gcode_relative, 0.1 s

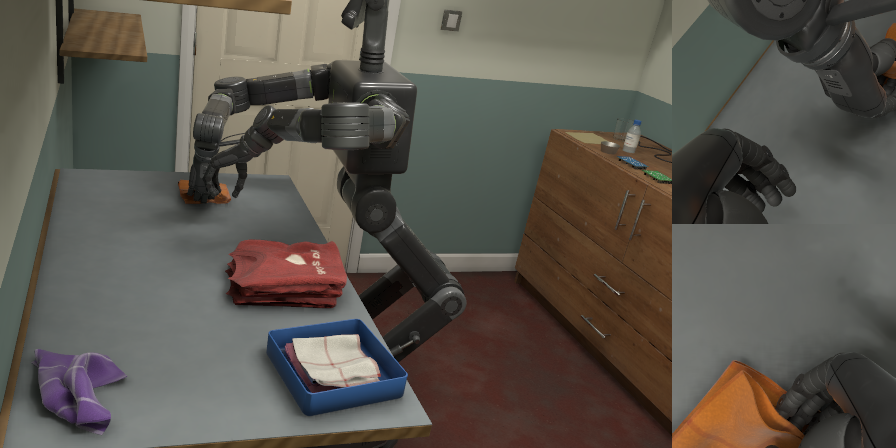R 420 -49 36, 3 -79 -61, -2 61 -79, 13, tips 15 33 124, 21 61 124, 4 62 124, -13 61 121, -28 62 110. L 389 164 117, 0 0 -100, -91 42 0, 30, tips 15 -24 124, 21 -69 125, 4 -69 125, -12 -70 121, -28 -72 109. Base. Camera 583 1817 784, -26 -88 -40, -97 23 13

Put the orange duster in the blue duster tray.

T1 G91 G1 X0.0 Y1.8 Z-0.3 A0.0 B0.0 C0.0 S20.2
